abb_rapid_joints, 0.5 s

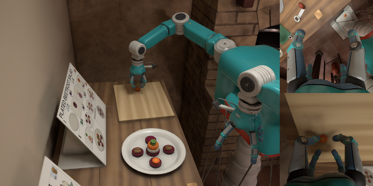R joints 76 90 -85 100 100 -73 -14, 432 -474 64, -1 1 -100, 79 62 0, 47, tips 0 -30 123, 30 0 123, 0 30 123, -29 0 123. L joints 105 87 -65 131 -55 97 -19, 298 274 277, 0 0 -100, 0 -100 0, 126, tips 0 73 123, 73 0 123, 0 -73 123, -73 0 123. Torso joints 376. Base. Camera 730 781 835, -20 -82 -54, -97 24 0
T_ROB_R: MoveAbsJ [76.0,90.2,-85.0,99.9,99.6,-72.6,-13.9], vmax, fine, tool0;
T_ROB_R: g_MoveTo 46.8;
T_ROB_R: Set_thumb [0.0,-30.0,122.9];
T_ROB_R: Set_index [29.9,0.0,122.9];
T_ROB_R: Set_middle [0.0,30.2,122.8];
T_ROB_R: Set_ring [-29.4,0.0,123.4];
T_ROB_L: MoveAbsJ [104.8,87.3,-64.9,131.1,-54.9,97.5,-19.4], vmax, fine, tool0;
T_ROB_L: g_MoveTo 126.1;
T_ROB_L: Set_thumb [0.0,72.7,123.1];
T_ROB_L: Set_index [72.8,0.0,123.1];
T_ROB_L: Set_middle [0.0,-72.8,123.1];
T_ROB_L: Set_ring [-72.8,0.0,123.1];
Set_torso [376.3];
Set_base [0.0,0.0,0.0];

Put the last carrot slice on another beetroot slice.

T_ROB_R: MoveAbsJ [72.7,89.1,-85.8,98.3,98.1,-69.0,-15.0], vmax, fine, tool0;
T_ROB_R: g_MoveTo 47.5;
T_ROB_R: Set_thumb [0.0,-30.1,122.9];
T_ROB_R: Set_index [30.0,0.0,122.9];
T_ROB_R: Set_middle [0.0,30.3,122.8];
T_ROB_R: Set_ring [-30.4,0.0,123.2];
Set_base [-0.2,0.0,0.0];
